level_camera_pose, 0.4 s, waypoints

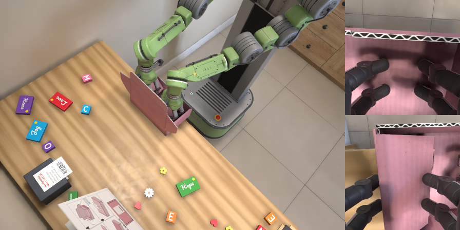R 23 1087 668, 6 100 -7, 70 -9 -71, 49, tips 18 -33 146, 18 33 147, -18 33 147, -18 -32 147. L 129 1124 584, 0 100 -1, 72 0 -69, 34, tips 19 26 145, 18 -24 145, -18 -24 145, -18 24 145. Base. Camera 1140, 11 89 45, 99 -13 0
R506772417506600493570491429049t500500500i500500500m500500500r500500500 L532781396500600499572500431034t500500500i500500500m500500500r500500500 B500500500

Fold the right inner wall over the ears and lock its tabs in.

R504776418501600500570500429034t500507499i500490498m500491498r500509498 L533786397500600500572500431040t499502502i500496502m500495502r500505502 B500500499
